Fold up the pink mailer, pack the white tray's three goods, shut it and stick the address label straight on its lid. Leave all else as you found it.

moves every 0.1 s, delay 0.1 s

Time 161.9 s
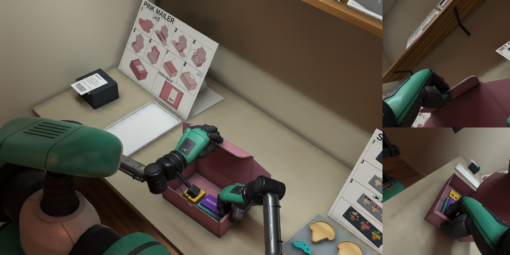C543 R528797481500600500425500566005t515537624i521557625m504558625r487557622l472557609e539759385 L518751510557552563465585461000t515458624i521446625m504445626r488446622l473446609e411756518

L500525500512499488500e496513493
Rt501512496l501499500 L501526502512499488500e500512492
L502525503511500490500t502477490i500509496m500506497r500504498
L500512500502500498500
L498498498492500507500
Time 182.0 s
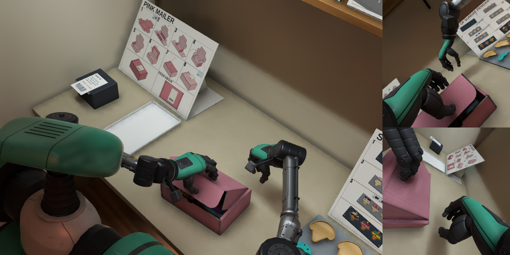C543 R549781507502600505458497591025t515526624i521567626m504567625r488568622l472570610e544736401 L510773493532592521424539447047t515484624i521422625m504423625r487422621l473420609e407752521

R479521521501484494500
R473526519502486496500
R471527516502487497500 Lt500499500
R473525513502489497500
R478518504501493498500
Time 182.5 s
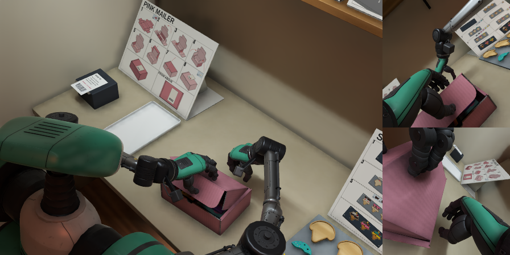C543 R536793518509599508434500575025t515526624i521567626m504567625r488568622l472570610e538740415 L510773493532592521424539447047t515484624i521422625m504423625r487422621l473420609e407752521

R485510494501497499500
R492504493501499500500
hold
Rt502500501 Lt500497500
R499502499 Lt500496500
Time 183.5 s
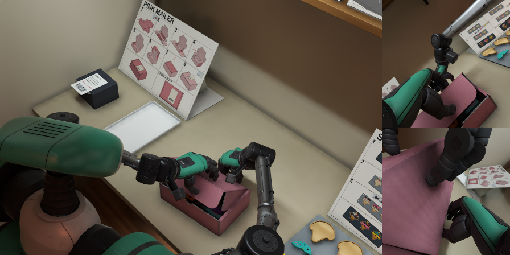C543 R531797517510599510431500572026t514526625i521567626m504567625r488568622l472570610e537743414 L510774494527594518423533445047t515485624i521422625m504423625r487422621l473420609e408751521

Ri501501499 L508509509494500508500i500501500
Rt504501500 L503512504498500503500t499495500
L498513499502500498500t499494500e496503500
Rt504500500 L497509498503500497500t500494500m500501500r500505500l500505500
Rt505499500i501501501 Lt500490499i500503500m500503500
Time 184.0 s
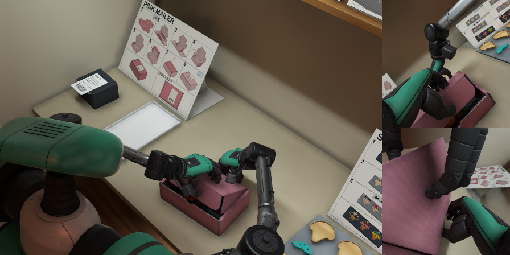C543 R531797517510599510431500572025t514527624i521567624m504567625r488568622l472570610e537743414 L511779495521597514422526443050t515486624i521422625m504422625r487422621l473420609e410752520

Lt500491499l500504500
Lr500502500
L500503501
L500504500500500500500
L498509499501500498500
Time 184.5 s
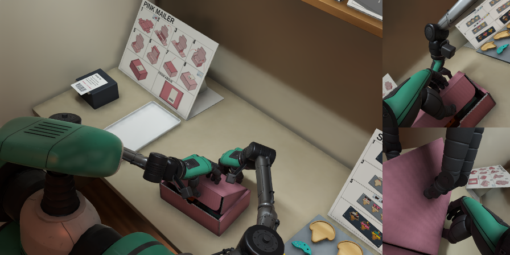C543 R531797517510599510431500572025t515527624i521568625m504567625r488568622l472570610e537743414 L512779495523596516422528444048t515486624i521422625m504423625r487428621l473425609e410752520

L496513496502500497500
L496514496498500503500
Rt504499500 L497513496494500510500
Ri499500500 L495511494493500511500t499493500
L493510491493500510500m500502500
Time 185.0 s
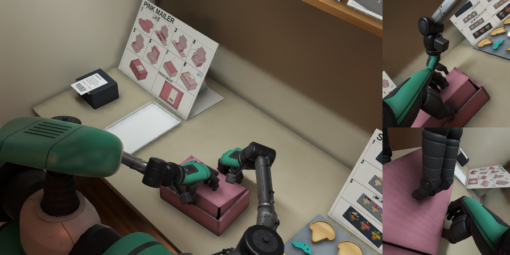C543 R531797517510599510430500572026t516526624i521568625m504567625r488568622l472570610e537743414 L509785492517598511421520442048t516485624i521422625m504421626r487428621l473425609e410754519

L494509492492500511500
L496509494491500512500i500503500m500505499r500501500l500502500
Rt499500500 L499510497491500513500t500498499r500502500l500503500
Rt498500500 L500511499492500513500t500501500i501500500m500502500r500494500l500495500e511497498
Rt497501500 L500506499494500508500t500505500i500499500m500498500
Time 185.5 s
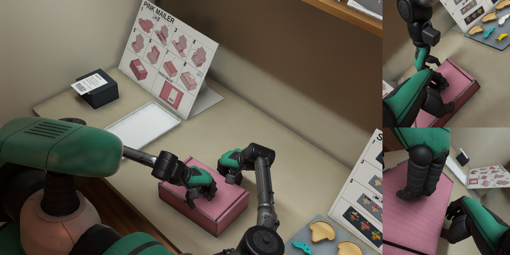C543 R531798517510599510431500572026t517526624i521568625m504567625r488568622l472570610e537743414 L507789489496600496419495441040t515479624i521424625m504425625r487427621l473426609e415754518

L499503499i500498500
hold
hold
R501493501 L498488500
R502486502e501490502 L495473504501500500500i501499501m500499501
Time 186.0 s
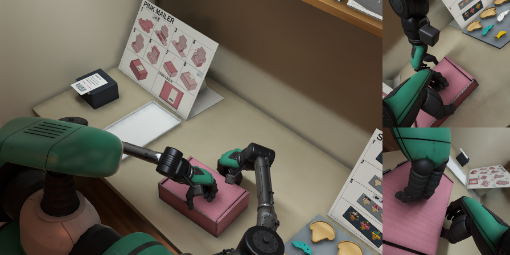C543 R531797517510599510431500572026t515526624i521568625m504567625r488568622l472570610e537743414 L507789489494600494420491441046t515484624i521423625m504423625r487422621l473421609e415753518

R502482502 L486470515504500496500
R501482502 L474477526506500493500i500501500
R500483501 L466485533506500491500
R501482500500501501500 L465488536507499491500
R502482496501502503500 L465490535507499491500e440489506
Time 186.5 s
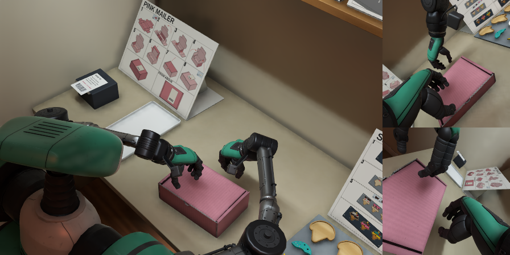C543 R532787518510599510431500572026t515527624i521568625m504567625r488568622l472570610e538738415 L493776504506600504420508440047t515484624i521423625m504422626r487422621l473421609e395748524

R502481492502502504500 L465491534507499491500e437485502
R503481488502503505500 L465490535507499491500
R502481486503504506500 L465490535507500491500
R501482486503504506500 L465490536507500491500
R501483485503504506500 L465491536507499491500
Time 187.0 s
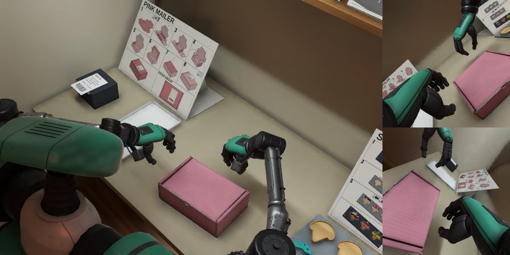C543 R533778512502599514435491576026t515527624i521568625m504567625r488568622l472570610e542737408 L477771521522596517423528442047t515484624i521423625m504422626r487422621l473421609e367741522

R502483485503505507500e507496479 L465491536507499491500
R502483485503505507500 L465491536507499490500
R502483485503504507500 L465490536507499490500
R501484485503504507500 L465491536507499490500
R501483486503504507500 L466491536507499490500
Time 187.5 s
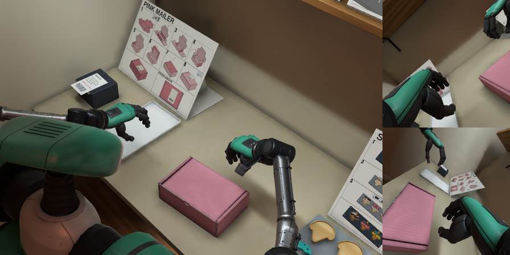C543 R533769505491598520444479580026t515527624i521568625m504567625r488568622l472570610e545736396 L458765542538587530431549446047t515484624i521423625m504422626r487422621l473421609e340723507

R502484487502504506500 L468492533506499491500e481487474
R501490491 L479495520504500495500e489496484
L493498507
R500499500500500501500
hold
